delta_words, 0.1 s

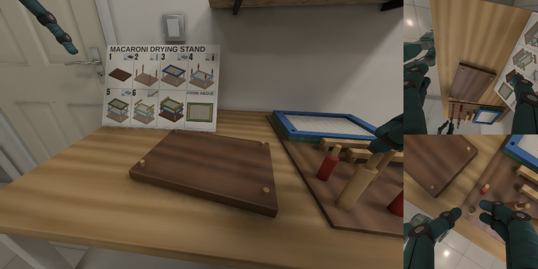R 244 97 164, -19 91 37, 89 0 46, 27, tips 0 -23 145, 12 21 147, -12 21 147. L -281 -10 292, 24 97 -1, 2 0 100, 126, tips 0 75 145, 12 -74 147, -12 -74 147. Base. Head 7 29. Camera 243, 0 48 87, 100 0 0

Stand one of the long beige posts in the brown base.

R left 1 down 27 near 1 tipaway 0 open 1t500500500i500500500m500500500 L right 0 B500500500 E499499
